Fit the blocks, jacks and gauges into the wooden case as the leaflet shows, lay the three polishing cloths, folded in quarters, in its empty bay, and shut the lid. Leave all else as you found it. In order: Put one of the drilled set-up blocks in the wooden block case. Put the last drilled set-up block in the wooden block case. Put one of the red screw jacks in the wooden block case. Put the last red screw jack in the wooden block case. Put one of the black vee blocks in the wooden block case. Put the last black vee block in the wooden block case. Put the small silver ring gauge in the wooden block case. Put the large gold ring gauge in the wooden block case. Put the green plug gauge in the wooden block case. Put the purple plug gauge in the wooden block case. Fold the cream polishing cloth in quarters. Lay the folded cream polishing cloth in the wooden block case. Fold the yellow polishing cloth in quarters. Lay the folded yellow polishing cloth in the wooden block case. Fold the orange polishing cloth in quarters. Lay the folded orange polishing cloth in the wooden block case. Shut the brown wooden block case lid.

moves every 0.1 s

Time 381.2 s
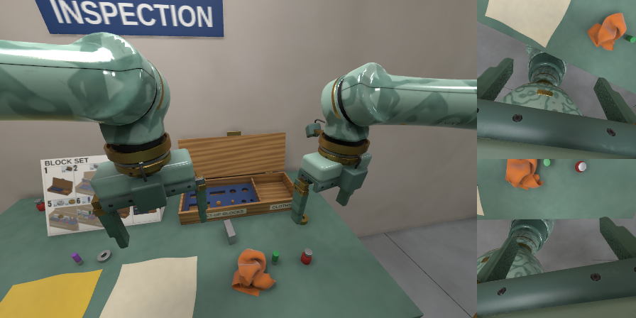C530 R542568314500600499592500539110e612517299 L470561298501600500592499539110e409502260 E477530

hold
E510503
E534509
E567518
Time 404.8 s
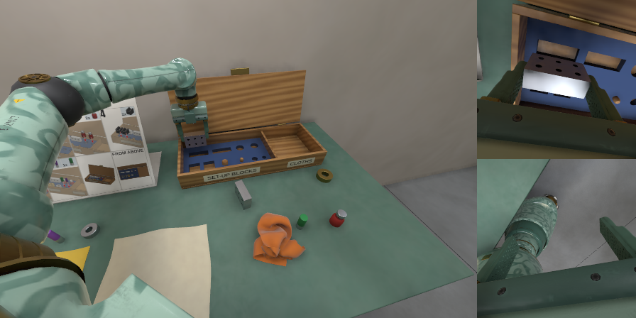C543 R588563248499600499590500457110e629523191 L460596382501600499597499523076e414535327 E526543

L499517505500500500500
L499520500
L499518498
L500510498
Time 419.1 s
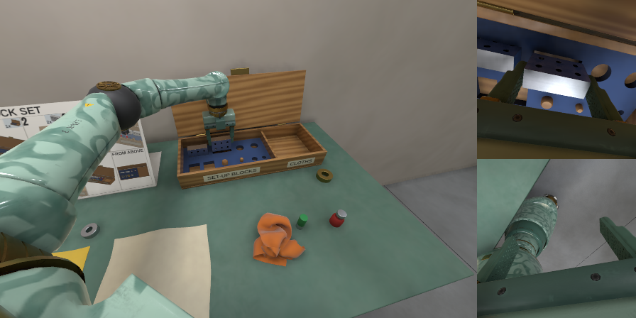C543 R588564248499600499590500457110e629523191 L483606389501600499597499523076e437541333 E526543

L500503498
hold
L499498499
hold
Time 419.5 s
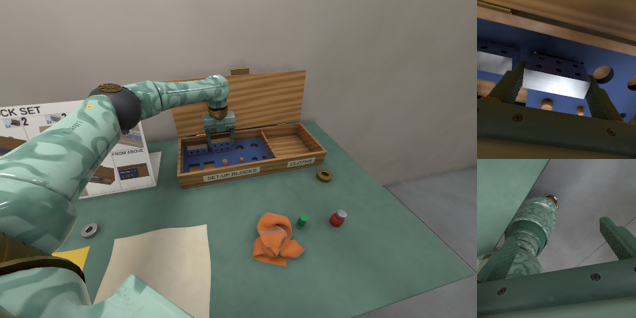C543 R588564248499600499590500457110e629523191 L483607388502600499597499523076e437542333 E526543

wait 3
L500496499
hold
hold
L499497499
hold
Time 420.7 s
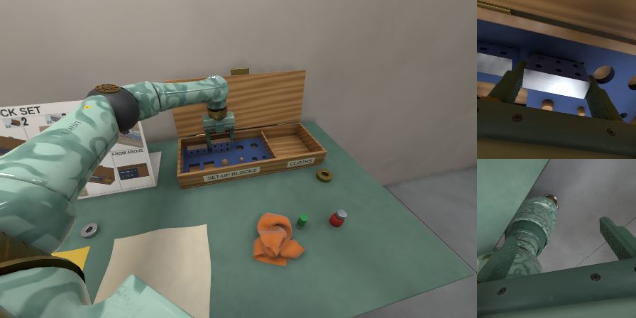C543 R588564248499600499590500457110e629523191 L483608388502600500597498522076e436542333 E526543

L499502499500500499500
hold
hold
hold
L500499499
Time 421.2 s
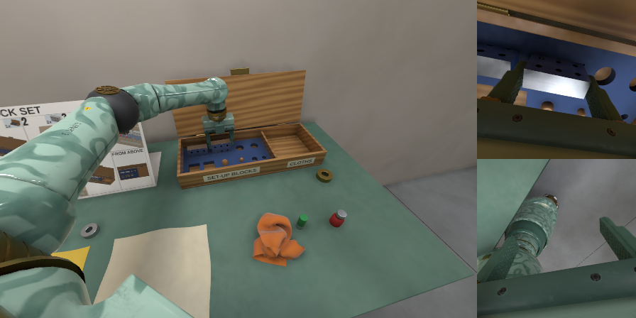C543 R588564248499600499590500457110e629523191 L483609388504600500597496522076e436543333 E526543

L500501499
L499501499
L499501499
L499501500
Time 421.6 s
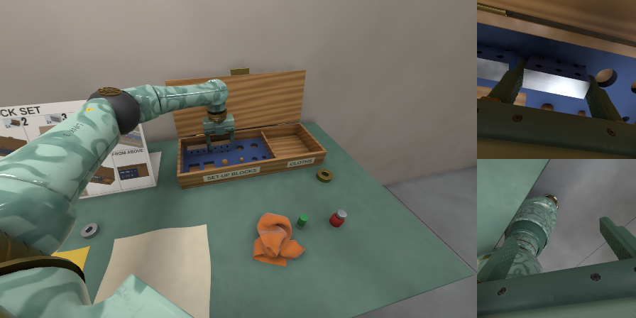C543 R588564248499600499590500457110e629523191 L483611388503600500597497522076e436543333 E526543

L499501500500500501500
hold
hold
L499500499501501500510
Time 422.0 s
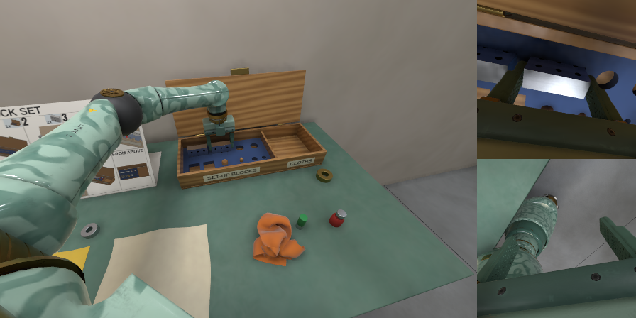C543 R588564248499600499590500457110e629523191 L483612389503600500597497522076e437544333 E526543

L499500499500501500507
L500500499500500500500
hold
hold
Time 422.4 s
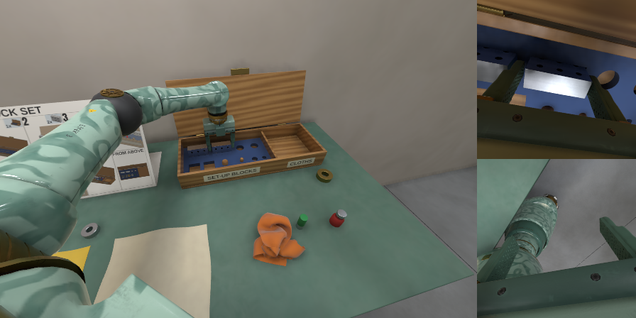C543 R588564248499600499590500457110e629523191 L483612389502600501598498522083e437544333 E526543

hold
L499493500
L499486500
L500483500e499489500
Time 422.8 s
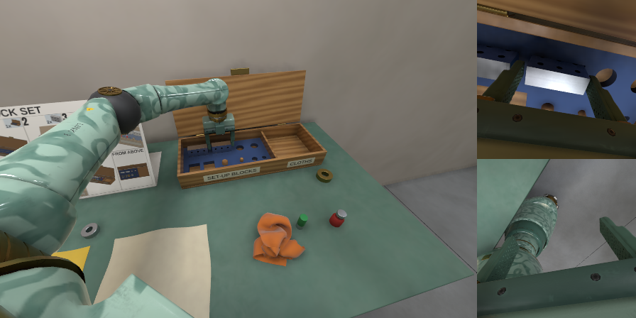C543 R588564248499600499590500457110e629523191 L483609389503600501598497522083e436543333 E526543

L500484500e500489500
L500484500
L500484499500500500504
L501481493
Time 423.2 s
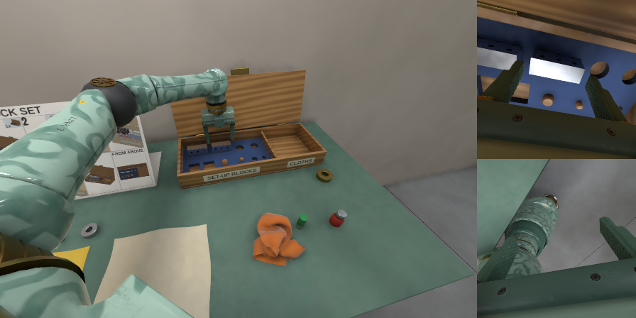C543 R588563248499600499590500457110e629523191 L483602389502600501598497522087e436538333 E526543

L502478486500500500503
L503476483
L504477482500500500507
L505481477
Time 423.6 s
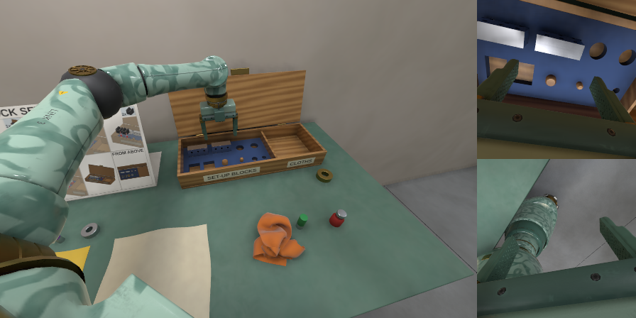C543 R588563248499600499590500457110e629523191 L484592382503600501598497522097e431533332 E526543

L506486471499500501506
L506488468
L506488468499500501507
L506488467499500501500
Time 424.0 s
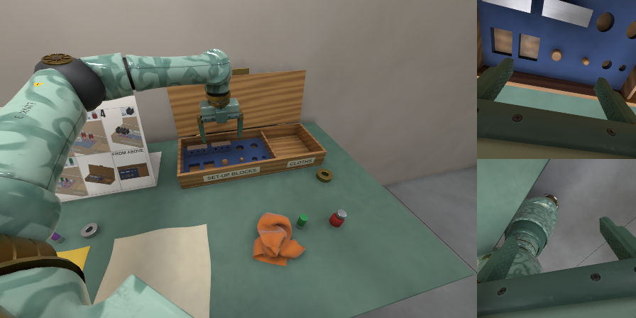C543 R588563248499600499590500457110e629523191 L487587369501600501598498522110e425528330 E526543

L506489469499500501500
L504493481
hold
L500500499
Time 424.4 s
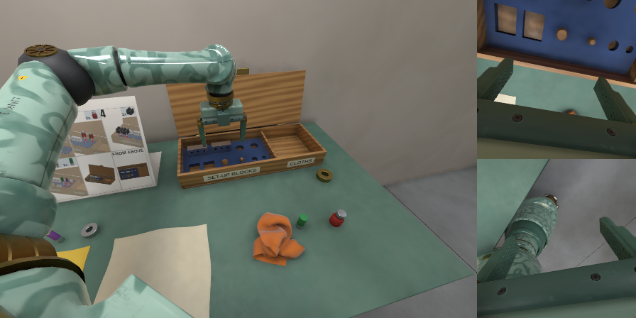C543 R588563249499600499590500457110e629523191 L489584361501600501598499522110e424525329 E526543

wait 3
L500500500
hold
L500500500
hold
hold
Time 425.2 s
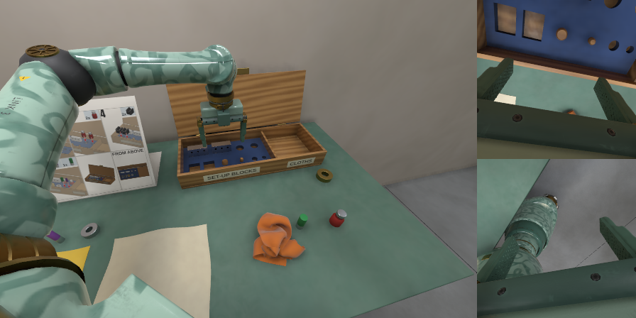C543 R588563248499600499590500457110e629523191 L489584361501600500598499522110e424525329 E526543

L487499486
L474499472
L468498465
L469498465499500501500
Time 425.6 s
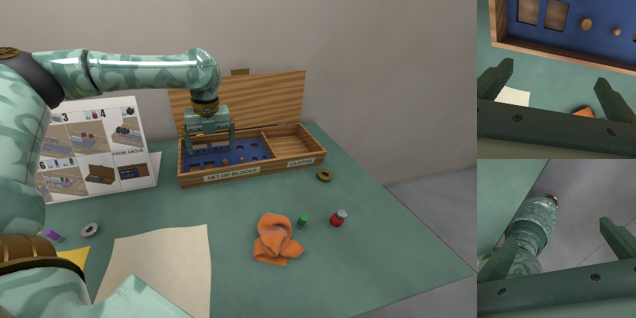C543 R588563248499600499590500457110e629523191 L479584349501600501598499522110e413525325 E526543

L469499466
L469500466
L469499466
L471499468
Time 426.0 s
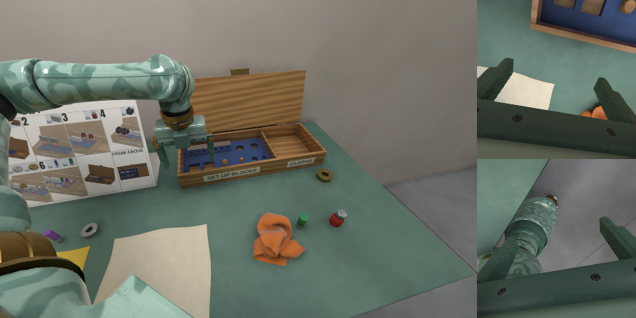C543 R588563248499600499590500457110e629523191 L465584335500600500598500522110e398527316 E526543

L482499479
hold
L499500499
hold
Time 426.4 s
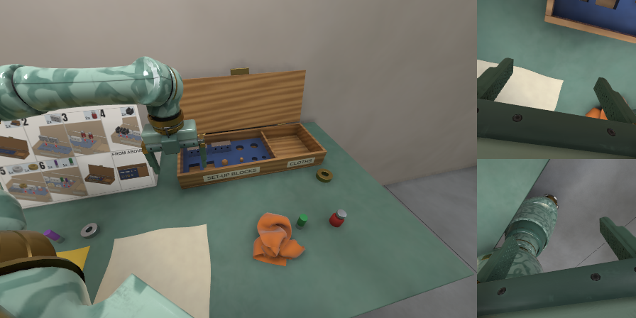C543 R588563248499600499590500457110e629523191 L462584332500600500598500522110e393529313 E526543

hold
B498502500
B495506499
B491510498
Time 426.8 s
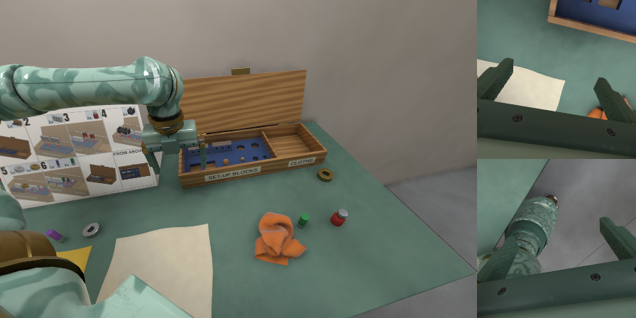C543 R588564248499600499590500457110e629523191 L462584332499600500598501522110e393529313 E526543

B487514498
B484518498
B481522498
B477525498
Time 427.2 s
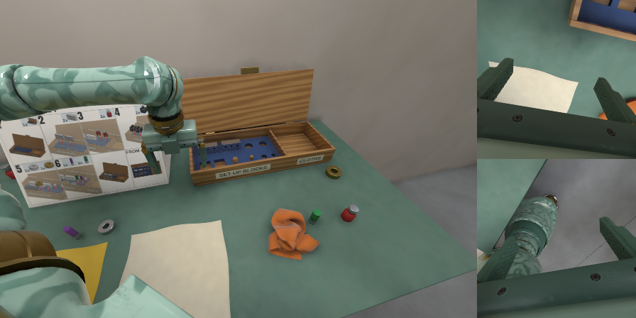C543 R588564248499600499590500457110e631523192 L462584332499600500598501522110e394529313 E526543

B474529497
B472532496
B470534496
B468535496
